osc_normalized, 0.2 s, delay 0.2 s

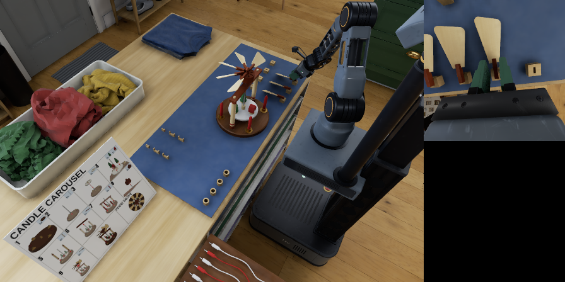R 343 -300 61, 52 -1 -85, 0 -100 0, 20. Base. Camera 66 910 1083, 32 -50 -81, -84 -54 0

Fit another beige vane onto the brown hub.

[0.004, 0.003, -0.005, 0.000, 0.000, 0.000, 0.58, 0.000, 0.000, 0.000]
